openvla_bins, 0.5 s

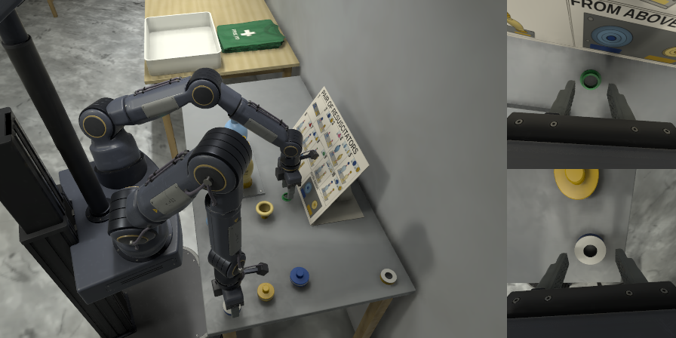R -60 364 1015, 1 70 72, 27 69 -67, 68. L 121 75 1299, 1 69 72, 27 69 -67, 47. Base. Camera 1749, -1 -70 -72

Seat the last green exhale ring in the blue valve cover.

128 127 129 128 128 128 159 128 130 132 128 128 128 108 128 128 128
